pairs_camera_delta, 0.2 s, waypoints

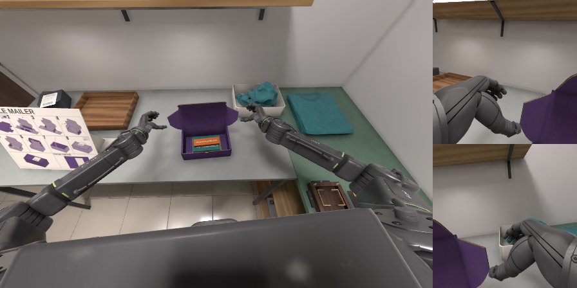R 135 -143 671, -66 -6 75, 39 -88 28, 60, tips 12 3 104, 18 76 105, 3 75 105, -11 76 103, -23 77 91. L -250 -105 647, 54 -17 82, 58 78 -22, 60, tips 12 -3 104, 17 -76 105, 3 -75 105, -10 -76 102, -23 -78 91. Base. Head -6 57. Camera 661, 0 -54 -84

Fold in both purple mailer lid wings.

R: position x=+0 y=-12 z=+3 rotation rx=+2.9 ry=+8.8 rz=-8.6 grip=-1 thumb thumb_x=+0 thumb_y=+0 thumb_z=+0 index index_x=+0 index_y=+0 index_z=+1 middle middle_x=+0 middle_y=+0 middle_z=+0 ring ring_x=+0 ring_y=+0 ring_z=+0 little little_x=+0 little_y=+0 little_z=+0 | L: position x=-3 y=-11 z=+3 rotation rx=-0.1 ry=-9.2 rz=+8.8 grip=-1 thumb thumb_x=+0 thumb_y=+0 thumb_z=+0 index index_x=+0 index_y=+1 index_z=+0 middle middle_x=+0 middle_y=+0 middle_z=+0 ring ring_x=+0 ring_y=-1 ring_z=+0 | base forward=+0 left=+0 turn_left=+0.0
